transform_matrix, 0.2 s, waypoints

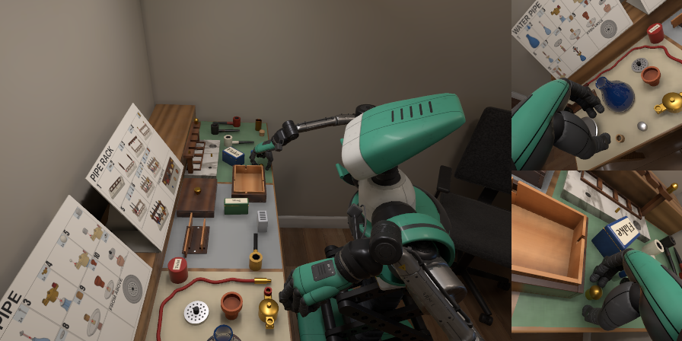R 417 -448 15, 0 0 -100, 94 -34 0, 35, tips 15 22 124, 23 72 125, 6 72 125, -10 40 66, -22 39 60. L 374 361 262, 0 0 -100, -100 -1 0, 31, tips 15 -24 124, 23 -70 125, 6 -70 125, -10 -41 66, -21 -39 59. Base. Camera 511 746 867, -5 -81 -59, -100 2 5
right matrix: 0.340 0.940 0.001 0.417 0.940 -0.340 -0.003 -0.448 -0.003 0.002 -1.000 0.015; gripper: 0.035; thumb: 0.015 0.022 0.124; index: 0.023 0.072 0.125; middle: 0.006 0.072 0.125; ring: -0.010 0.040 0.066; little: -0.022 0.039 0.060
left matrix: 0.008 -1.000 -0.004 0.374 -1.000 -0.008 0.000 0.361 0.000 0.004 -1.000 0.262; gripper: 0.031; thumb: 0.015 -0.024 0.124; index: 0.023 -0.070 0.125; middle: 0.006 -0.070 0.125; ring: -0.010 -0.041 0.066; little: -0.021 -0.039 0.059
base: 0.000 0.000 0.000

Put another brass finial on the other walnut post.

right matrix: 0.340 0.940 0.002 0.417 0.940 -0.340 -0.004 -0.448 -0.003 0.003 -1.000 0.016; thumb: 0.016 0.022 0.125; ring: -0.010 0.040 0.065
left matrix: 0.008 -1.000 -0.004 0.374 -1.000 -0.008 0.000 0.360 0.000 0.004 -1.000 0.263; index: 0.023 -0.069 0.125; little: -0.021 -0.039 0.060
